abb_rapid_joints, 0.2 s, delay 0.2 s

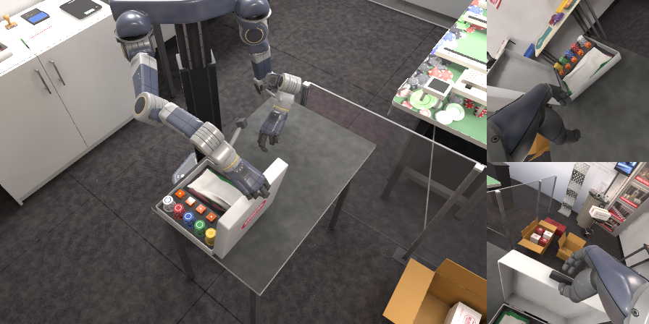R joints -5 87 -46 28 67 -72 -6, 683 57 358, -15 19 -97, 80 59 -1, 26, tips 15 26 124, 23 67 126, 6 67 125, -10 40 66, -22 39 59. L joints 79 13 -66 122 42 -98 -51, 383 198 177, 11 8 -99, -57 82 0, 59, tips 15 -10 124, 24 -84 126, 6 -84 125, -10 -40 66, -22 -39 59. Torso joints 666. Base. Camera 1261 -113 1284, -59 13 -80, 25 97 -2
T_ROB_R: MoveAbsJ [-4.8,87.2,-46.0,28.5,66.9,-72.3,-6.1], vmax, fine, tool0;
T_ROB_R: g_MoveTo 26.0;
T_ROB_R: Set_thumb [15.2,26.2,124.1];
T_ROB_R: Set_index [23.3,67.2,125.5];
T_ROB_R: Set_middle [6.3,67.1,125.2];
T_ROB_R: Set_ring [-9.9,40.2,66.4];
T_ROB_R: Set_little [-21.5,39.2,59.4];
T_ROB_L: MoveAbsJ [78.6,12.7,-66.3,121.8,42.3,-98.0,-51.1], vmax, fine, tool0;
T_ROB_L: g_MoveTo 58.9;
T_ROB_L: Set_thumb [14.7,-9.9,124.4];
T_ROB_L: Set_index [24.1,-83.6,125.7];
T_ROB_L: Set_middle [6.1,-83.9,125.5];
T_ROB_L: Set_ring [-10.0,-40.2,65.7];
T_ROB_L: Set_little [-21.6,-39.0,59.2];
Set_torso [666.4];
Set_base [0.0,0.0,0.0];

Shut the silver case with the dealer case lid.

T_ROB_R: MoveAbsJ [-4.5,86.2,-46.0,29.5,66.7,-71.9,-5.9], vmax, fine, tool0;
T_ROB_R: Set_thumb [15.1,26.2,124.1];
T_ROB_R: Set_middle [6.3,67.0,125.3];
T_ROB_R: Set_ring [-9.9,40.9,66.0];
T_ROB_R: Set_little [-21.4,39.2,59.4];
T_ROB_L: g_MoveTo 59.0;
T_ROB_L: Set_thumb [14.8,-9.8,124.4];
T_ROB_L: Set_index [24.1,-83.8,125.7];
T_ROB_L: Set_middle [6.2,-83.5,125.5];
T_ROB_L: Set_little [-21.4,-39.0,59.2];
Set_base [0.2,0.1,0.0];
